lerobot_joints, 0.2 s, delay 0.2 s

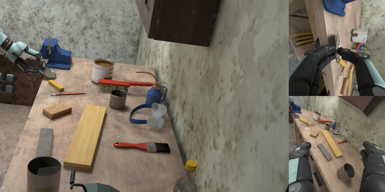R joints 8 1 1 138 74 51 -90, 511 -94 1184, 53 79 -31, 83 -39 41, 152, tips 0 -92 177, 15 90 178, -15 90 178. L joints 78 19 -10 135 88 68 -11, 305 655 925, 81 25 -53, 51 16 85, 0, tips 0 12 176, 15 -9 177, -15 -9 177. Torso joints 526. Camera 1065 -956 1672, -11 90 -43, 97 20 17
{"right_j1.pos": 7.9, "right_j2.pos": 0.9, "right_j3.pos": 1.0, "right_j4.pos": 138.2, "right_j5.pos": 73.9, "right_j6.pos": 51.3, "right_j7.pos": -90.0, "right_grip.pos": 100, "right_thumb_x.pos": 0.0, "right_thumb_y.pos": -91.7, "right_thumb_z.pos": 176.7, "right_index_x.pos": 15.2, "right_index_y.pos": 90.1, "right_index_z.pos": 178.2, "right_middle_x.pos": -15.2, "right_middle_y.pos": 90.1, "right_middle_z.pos": 178.2, "left_j1.pos": 77.7, "left_j2.pos": 19.4, "left_j3.pos": -10.5, "left_j4.pos": 134.8, "left_j5.pos": 88.1, "left_j6.pos": 68.5, "left_j7.pos": -11.1, "left_grip.pos": 0, "left_thumb_x.pos": 0.0, "left_thumb_y.pos": 11.7, "left_thumb_z.pos": 176.0, "left_index_x.pos": 15.2, "left_index_y.pos": -9.4, "left_index_z.pos": 176.9, "left_middle_x.pos": -15.2, "left_middle_y.pos": -9.4, "left_middle_z.pos": 176.8, "t1.pos": 526.0}

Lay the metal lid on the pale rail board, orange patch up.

{"right_j1.pos": 7.8, "right_j2.pos": 0.9, "right_j3.pos": 1.0, "right_j4.pos": 138.1, "right_j5.pos": 73.9, "right_j6.pos": 51.3, "right_j7.pos": -89.9, "right_grip.pos": 100, "right_thumb_x.pos": 0.0, "right_thumb_y.pos": -91.7, "right_thumb_z.pos": 176.7, "right_index_x.pos": 15.2, "right_index_y.pos": 90.1, "right_index_z.pos": 178.2, "right_middle_x.pos": -15.2, "right_middle_y.pos": 90.1, "right_middle_z.pos": 178.2, "left_j1.pos": 72.2, "left_j2.pos": 7.6, "left_j3.pos": -10.1, "left_j4.pos": 137.4, "left_j5.pos": 88.7, "left_j6.pos": 59.4, "left_j7.pos": 1.5, "left_grip.pos": 0, "left_thumb_x.pos": 0.0, "left_thumb_y.pos": -1.1, "left_thumb_z.pos": 169.9, "left_index_x.pos": 15.2, "left_index_y.pos": -1.2, "left_index_z.pos": 173.5, "left_middle_x.pos": -15.2, "left_middle_y.pos": -1.1, "left_middle_z.pos": 173.5, "t1.pos": 525.9}
